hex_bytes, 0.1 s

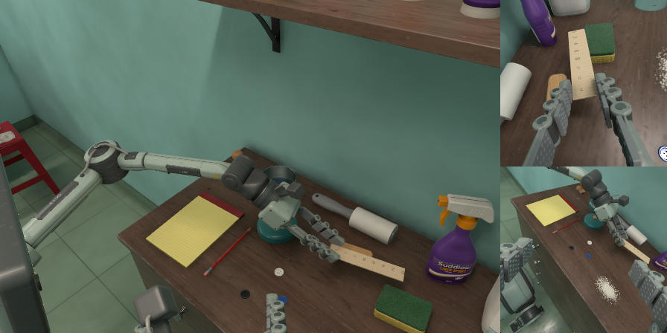R -69 409 248, 3 53 85, 100 -7 1, 116. L 119 647 521, 74 58 -34, -40 -3 -92, 31. Camera 743, -5 63 78, 100 8 0

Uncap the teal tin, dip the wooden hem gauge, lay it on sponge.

80080080080080080000081B86F8DD7EB83F817DF0
